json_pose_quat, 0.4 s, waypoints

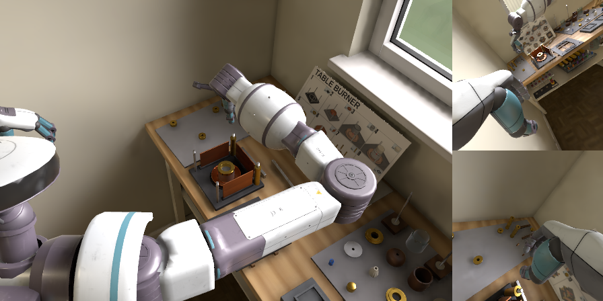R 756 -396 159, -1 1 -100, 93 -36 -1, 33, tips 21 31 153, 34 84 154, 9 85 154. L 501 170 257, 1 0 -100, -49 87 0, 58, tips 21 -19 153, 30 -97 154, 6 -97 155. Base. Camera -247 -382 1100, 66 1 -75, 1 -100 0
{"right": {"position": [0.756, -0.396, 0.159], "rotation": [0.007, -0.824, -0.567, 0.003], "gripper": 0.033, "thumb": [0.021, 0.031, 0.153], "index": [0.034, 0.084, 0.154], "middle": [0.009, 0.085, 0.154]}, "left": {"position": [0.501, 0.170, 0.257], "rotation": [0.003, -0.256, 0.967, -0.001], "gripper": 0.058, "thumb": [0.021, -0.019, 0.153], "index": [0.030, -0.097, 0.154], "middle": [0.006, -0.097, 0.155]}, "base": [0.000, 0.000, 0.000]}

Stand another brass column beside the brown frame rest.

{"right": {"position": [0.916, -0.398, 0.134], "rotation": [0.001, -0.826, -0.564, -0.001], "gripper": 0.034, "index": [0.034, 0.085, 0.155]}, "left": {"rotation": [0.003, -0.255, 0.967, -0.002], "thumb": [0.022, -0.019, 0.153], "index": [0.030, -0.096, 0.155], "middle": [0.006, -0.097, 0.154]}}
